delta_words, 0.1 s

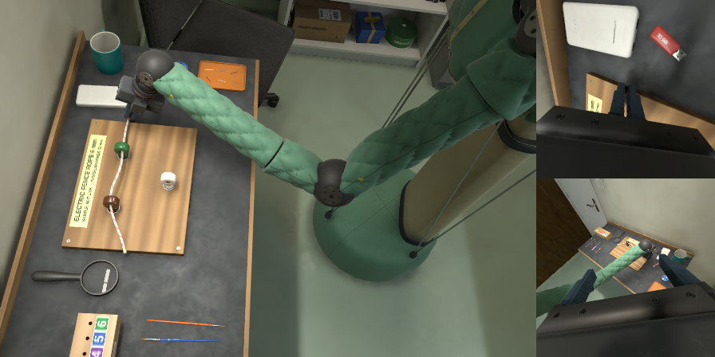R 162 536 911, -60 51 -62, -72 0 70, 110. L -221 1065 745, -38 92 1, 92 38 -2, 6. Camera 1108, 12 87 47, 99 -14 0

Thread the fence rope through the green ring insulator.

R right 0 tipaway 0 L left 1 down 1 near 1 close 6
